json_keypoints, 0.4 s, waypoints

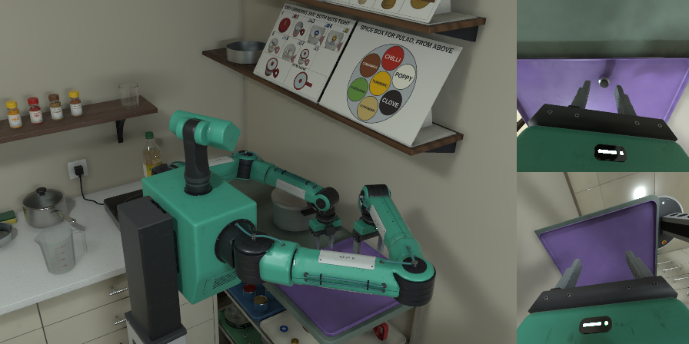R 519 -261 1115, -1 0 -100, -99 16 1, 85. L 577 0 965, 1 0 -100, 97 -26 1, 47. Base. Camera -579 -1161 2109, 53 72 -46, 81 -59 0
{"right": {"points": [520.4, -260.8, 1234.6, 571.2, -269.3, 1114.2, 467.7, -252.4, 1115.1]}, "left": {"points": [575.2, -0.6, 1084.8, 608.9, -8.9, 965.2, 544.5, 8.4, 964.4]}, "base": [0.0, 0.0, 0.000]}

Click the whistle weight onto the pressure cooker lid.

{"right": {"points": [520.5, -260.7, 1234.6, 571.3, -269.2, 1114.2, 467.8, -252.3, 1115.1]}, "left": {"points": [579.4, -4.4, 1038.9, 612.0, -12.3, 919.0, 547.6, 5.0, 918.9]}}
